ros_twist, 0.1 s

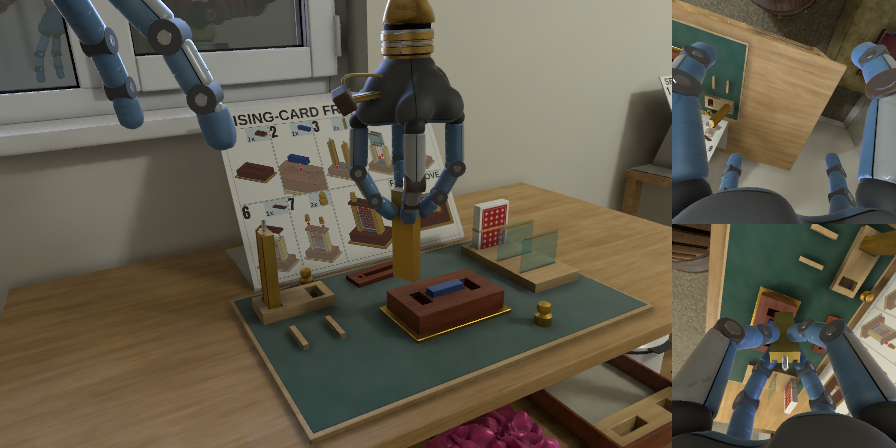R 440 -375 922, 0 0 -100, 61 -79 0, 22, tips 0 -21 178, 20 -1 178, -1 21 177, -20 1 178. L 500 -2 1067, -2 -9 -100, -56 82 -7, 195, tips 0 110 179, 110 0 179, 0 -110 179, -110 0 179. Base. Camera 141 157 1127, 57 -74 -35, -80 -60 -5

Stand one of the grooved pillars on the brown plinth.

right_twist: {linear: {x: -0.050, y: -0.013, z: -0.017}, angular: {x: 0.02, y: 0.03, z: -0.98}}
right_gripper: {position: 0.007}
right_thumb: {thumb_x: 0.000, thumb_y: 0.000, thumb_z: 0.000}
right_index: {index_x: 0.000, index_y: 0.000, index_z: 0.000}
right_middle: {middle_x: 0.000, middle_y: 0.000, middle_z: 0.000}
right_ring: {ring_x: 0.000, ring_y: 0.000, ring_z: 0.000}
left_twist: {linear: {x: 0.002, y: -0.004, z: -0.001}, angular: {x: 0.00, y: 0.00, z: 0.00}}
left_gripper: {position: 0.195}
left_thumb: {thumb_x: 0.000, thumb_y: 0.000, thumb_z: 0.000}
left_index: {index_x: 0.000, index_y: 0.000, index_z: 0.000}
left_middle: {middle_x: 0.000, middle_y: 0.000, middle_z: 0.000}
left_ring: {ring_x: 0.000, ring_y: 0.000, ring_z: 0.000}
cmd_vel: {linear: {x: 0.000, y: 0.000}, angular: {z: 0.00}}
